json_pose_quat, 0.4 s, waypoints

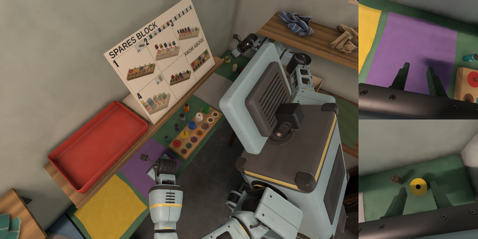R 613 -629 41, 54 -4 -84, -8 -100 0, 52. L 547 306 83, 50 -5 -86, -8 -100 1, 38. Base. Camera 235 456 969, 35 -41 -84, -82 -57 -6
{"right": {"position": [0.613, -0.629, 0.041], "rotation": [0.012, 0.959, -0.039, 0.281], "gripper": 0.052}, "left": {"position": [0.547, 0.306, 0.083], "rotation": [0.017, 0.964, -0.038, 0.261], "gripper": 0.038}, "base": [0.000, 0.000, 0.000]}

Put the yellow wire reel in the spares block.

{"right": {"position": [0.621, -0.631, 0.023], "rotation": [0.008, 0.961, -0.029, 0.275]}}
